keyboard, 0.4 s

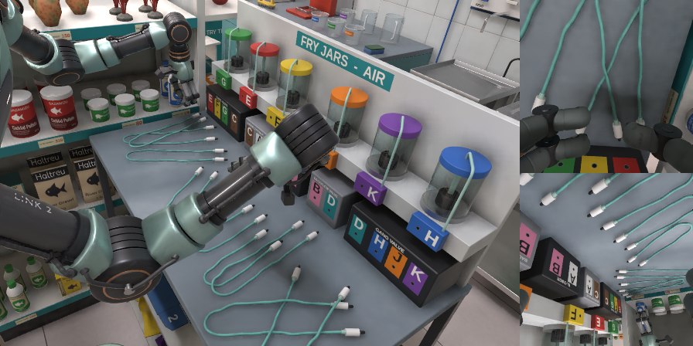R 53 446 618, -14 75 65, -98 0 -21, 126, tips 0 -75 146, 12 74 147, -12 74 147. L -200 552 1120, 2 99 12, -62 -8 78, 23, tips 0 21 129, 12 -19 130, -12 -19 130. Base. Camera 1516, 4 59 81, 100 -7 0

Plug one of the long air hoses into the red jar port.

L> d32 f53 w59 q8 l4
